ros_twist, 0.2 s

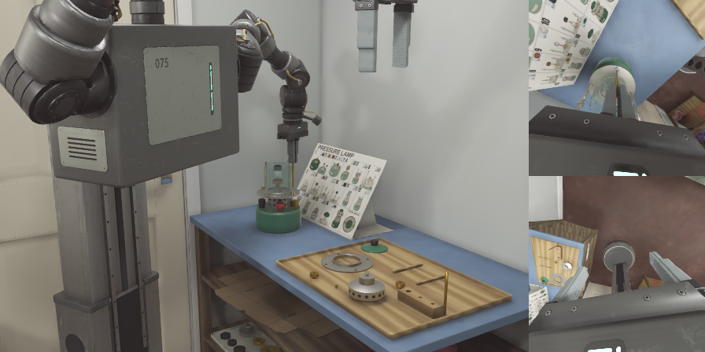R 555 -103 606, 0 0 -100, 0 -100 0, 110. L -81 795 245, 0 0 -100, -11 -99 0, 5. Base. Camera 832 -853 639, -51 83 -23, 85 52 -2

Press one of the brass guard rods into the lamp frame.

right_twist: {linear: {x: 0.000, y: 0.000, z: 0.000}, angular: {x: 0.00, y: 0.00, z: 0.00}}
right_gripper: {position: 0.110}
left_twist: {linear: {x: 0.004, y: -0.001, z: -0.045}, angular: {x: 0.00, y: 0.00, z: 0.00}}
left_gripper: {position: 0.000}
cmd_vel: {linear: {x: 0.000, y: 0.000}, angular: {z: 0.00}}
